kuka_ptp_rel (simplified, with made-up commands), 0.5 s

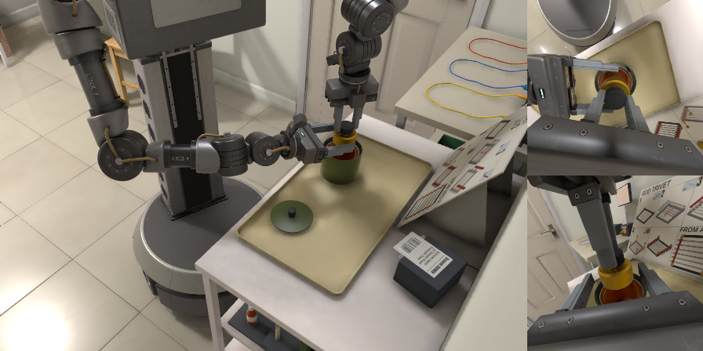R joints 27 4 -68 87 -17 -3 -153, 400 233 822, 16 98 -12, 99 -16 0, 78. L joints 97 37 -113 128 -71 -7 163, 403 244 861, 0 0 -100, 28 96 0, 35. Torso joints 712. Base. Camera 1094 -374 1545, -63 36 -69, 49 87 0

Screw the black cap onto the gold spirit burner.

R: PTP_REL {A1 0.16, A2 -1.05, A3 0.07, A4 -1.25, A5 -0.06, A6 0.10, A7 -0.31}
L: PTP_REL {A1 -0.08, A2 0.01, A3 0.02, A4 0.07, A5 -0.05, A6 -0.19, A7 4.06}
L: GRIP(0.3)
